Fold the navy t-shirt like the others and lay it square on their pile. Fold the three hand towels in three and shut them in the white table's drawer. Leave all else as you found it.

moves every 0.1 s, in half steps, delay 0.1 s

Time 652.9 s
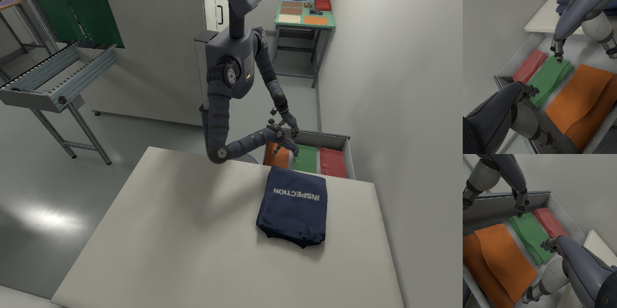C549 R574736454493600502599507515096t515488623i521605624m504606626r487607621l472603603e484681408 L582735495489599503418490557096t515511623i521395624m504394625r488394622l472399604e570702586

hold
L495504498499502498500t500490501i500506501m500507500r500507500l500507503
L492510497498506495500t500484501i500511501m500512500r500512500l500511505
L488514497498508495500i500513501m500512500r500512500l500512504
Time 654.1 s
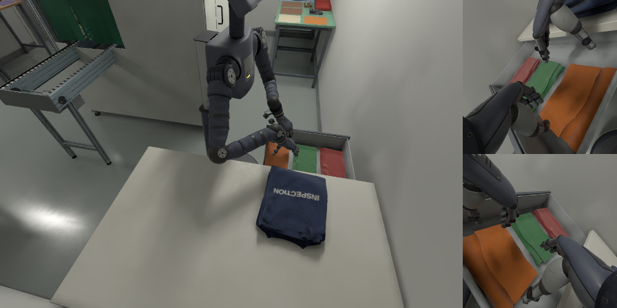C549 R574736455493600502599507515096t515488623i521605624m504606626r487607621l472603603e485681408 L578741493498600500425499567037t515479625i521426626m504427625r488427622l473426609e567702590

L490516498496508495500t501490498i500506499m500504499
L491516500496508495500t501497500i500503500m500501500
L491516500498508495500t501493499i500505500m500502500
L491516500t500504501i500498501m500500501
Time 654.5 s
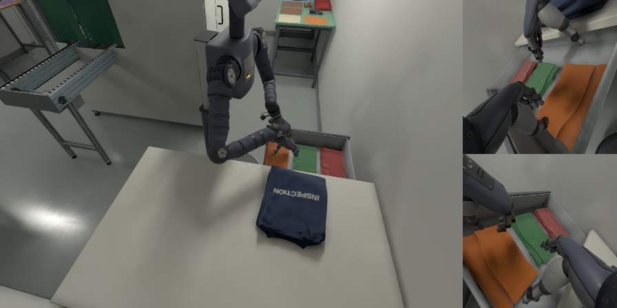C549 R574736455493600502599507515096t515488623i521605624m504606626r487607621l472603603e485681408 L576745492503600497430504571027t515473624i521432625m504430625r488429622l473427609e566702592

L493518499i500497500
L493518499
L493518499
L493518499
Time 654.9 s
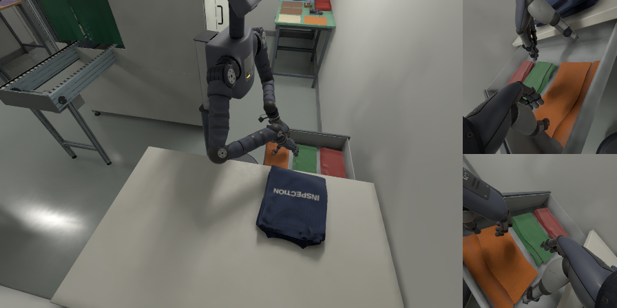C549 R574736455493600502599507515096t515488623i521605624m504606626r487607621l472603603e485681408 L574749492504600497431505572031t515476625i521430625m504430626r488429622l473427609e565703592

L494518501
L493518499
L493520499e499502498
L494520501
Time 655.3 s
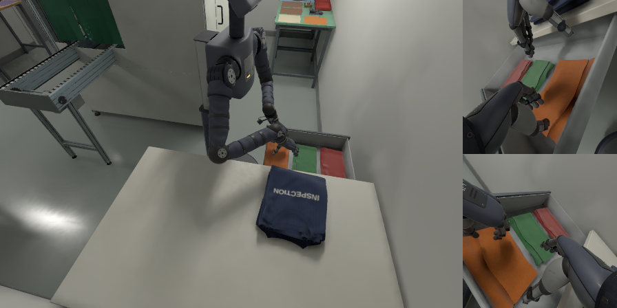C549 R574736455493600502599507515096t515488623i521605624m504606626r487607621l472603603e485681408 L573753492504600497431505572032t515476625i521429625m504430626r488429622l473427609e563703592

R500498500 L496520500
L496520500
L496520500
L496512502
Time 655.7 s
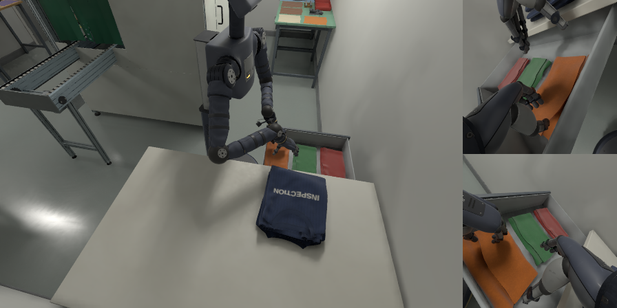C549 R574736455493600502599507515096t515488623i521605624m504606626r487607621l472603603e485681408 L572757492504600497431505572032t515476625i521429625m504430626r488429622l473427609e562704592

hold
hold
hold
L502508499
L502514499
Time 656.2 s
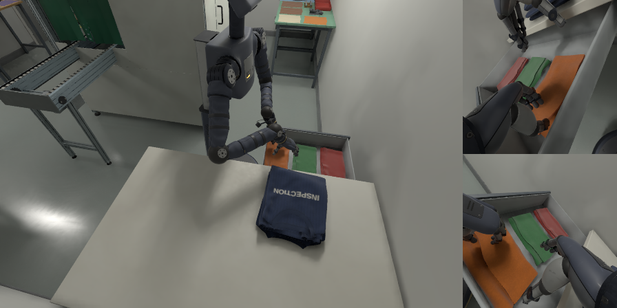C549 R574736455493600502599507515096t515488623i521605624m504606626r487607621l472603603e485681408 L572759492504600497431505572032t515476625i521429625m504430626r488429622l473427609e562704592

L502516499
L500514500
L500512500
L500510500
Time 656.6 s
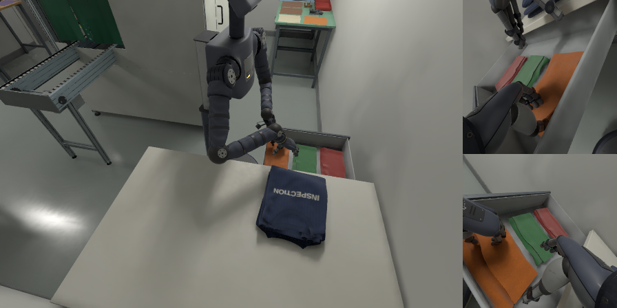C549 R574736455493600502599507515096t515488623i521605624m504606626r487607621l472603603e485681408 L572762492504600497431505572032t515476625i521429625m504430626r488429622l473427609e561704592

L500510500
L500508500
L500506500
L500506500
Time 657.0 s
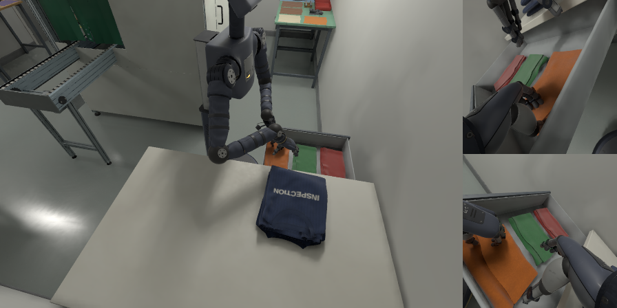C549 R574736455493600502599507515096t515488623i521605624m504606626r487607621l472603603e485681408 L572764492504600497431505572032t515476625i521429625m504430626r488429622l473427609e561705591

hold
Lm500500499
Li501500500
hold
Lt500495499i500504500m500503500r500504500l500504500
Lt500494500m500504501r500505500l500505500
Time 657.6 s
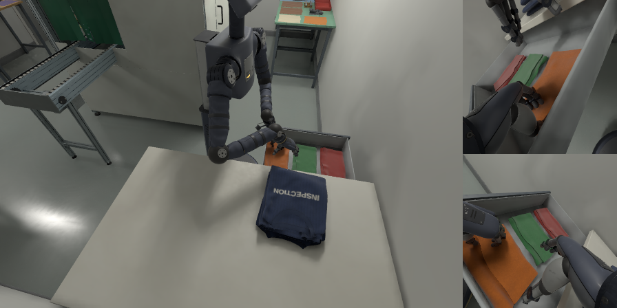C549 R574736455493600502599507515096t515488623i521605624m504606626r487607621l472603603e485681408 L572764492504600496431505572032t515476625i521430625m504430625r488429622l473427609e560705591

L502502499i500505500r500505500l500505500
L503502497t500496500i500505500m500504500r500505500l500505500
L505500496t500499500i500501500m500501500r500505500l500505500
L505500496t501487496i500506498m500504499r500505500l500504500
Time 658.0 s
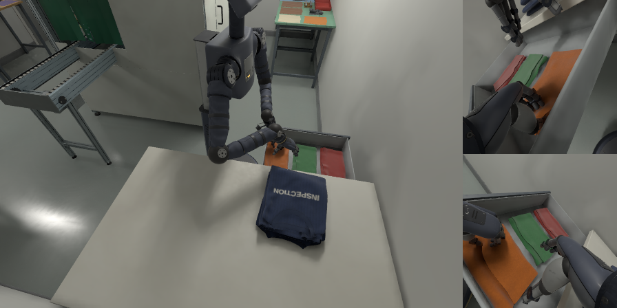C549 R574736455493600502599507515096t515488623i521605624m504606626r487607621l472603603e485681408 L572764491504600496431505572021t515471625i521435625m504435625r488436622l472434609e560705591

Lt502476492i499511496m500506498l500503500
L503500497t502476491i499512496m500506498
L503500497t501487495i500508498r500502500
Lt501492497i500507499l500501500
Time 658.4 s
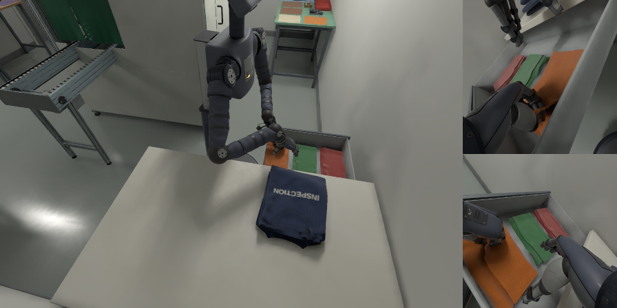C549 R574736455493600502599507515096t515488623i521605624m504606626r487607621l472603603e485681408 L573764491504600497431505572003t516458621i520440624m504439624r488439622l472438609e561705590

L502500499t500495498i500505499m500502500r500502500l500502500
Lt500497499i500504499r500502500l500502500
Lt500499500i500502499r500502500l500502500
Lt499501501i500501500m500501500
Lt499502501
Lr500501500
Lt500501500l500501500
hold
Lt501490496i500505498m500503499
Lt502479491i500511496m500506498
Lt503473487i499515494m500507497
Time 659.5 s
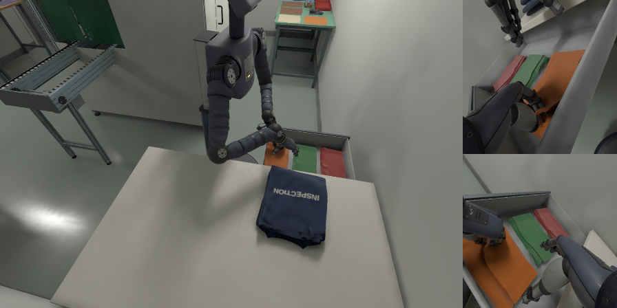C549 R574736455493600502599507515096t515488623i521605624m504606626r487607621l472603603e485681408 L573764490504600497431505572005t516461622i521441624m504440624r488443622l472442609e561705590

L500500500
Lm500507497r500501500
L502500499i500516494r500502499l500501500
Lm501508497
Lt503476488
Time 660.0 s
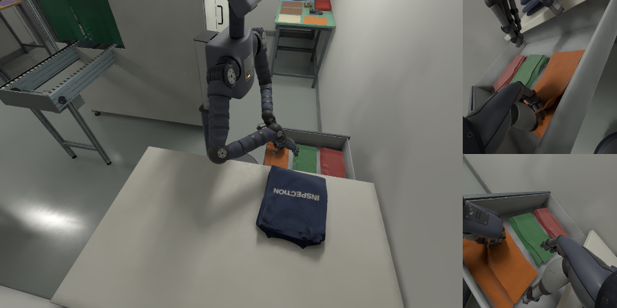C549 R574736455493600502599507515096t515488623i521605624m504606626r487607621l472603603e485681408 L573764490504600497431505572001t515457622i520441624m504441624r488443622l472442609e561705590

Lr500502500l501501500
L499498498t503475487m500508497
Li499517493m500509497
hold
Ll500501500
